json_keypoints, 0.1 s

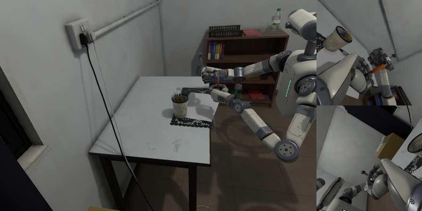R 426 -30 980, -82 53 20, 54 84 1, 0, tips 17 36 107, 19 50 108, 6 45 64, -10 42 57, -22 41 52. L 427 -38 909, 1 -100 7, -100 -1 7, 0, tips 18 -35 107, 19 -54 108, 6 -45 63, -10 -43 56, -22 -42 51. Camera 499 1003 1439, 22 -82 -53, -97 -21 -9
{"right": {"points": [525.0, -93.0, 956.5, 420.6, -37.9, 980.4, 431.4, -21.1, 980.6], "thumb": [17.4, 35.7, 106.6], "index": [19.3, 50.2, 107.8], "middle": [6.4, 44.7, 63.6], "ring": [-10.5, 42.2, 57.0], "little": [-21.6, 41.1, 51.5]}, "left": {"points": [425.4, 81.5, 900.9, 416.9, -38.3, 909.8, 436.9, -38.2, 908.4], "thumb": [17.9, -35.1, 106.8], "index": [18.9, -54.0, 108.2], "middle": [6.4, -44.7, 62.9], "ring": [-9.9, -43.0, 55.9], "little": [-22.0, -42.1, 50.7]}}

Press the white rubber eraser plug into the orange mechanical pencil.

{"right": {"points": [525.8, -94.1, 956.5, 421.4, -39.0, 980.4, 432.3, -22.2, 980.6], "thumb": [17.6, 40.0, 104.1], "index": [19.9, 45.2, 104.6], "middle": [6.4, 44.8, 63.6], "ring": [-10.7, 42.4, 56.8], "little": [-21.2, 41.1, 51.4]}, "left": {"points": [425.4, 81.5, 900.9, 416.7, -38.3, 909.9, 437.1, -38.2, 908.4], "thumb": [17.6, -44.0, 100.8], "index": [19.6, -49.5, 106.6], "ring": [-10.0, -43.1, 55.7], "little": [-21.7, -42.2, 50.7]}}
